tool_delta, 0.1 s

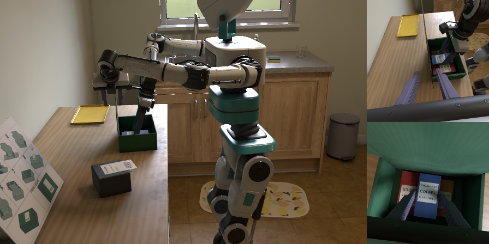R -227 679 1734, -31 95 -5, -16 0 99, 69. L -288 490 1567, -11 77 63, 99 0 17, 45. Base. Camera 727, -1 35 94, 100 2 0

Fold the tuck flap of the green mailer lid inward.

R510502466500499501496 L500500500 B500500500
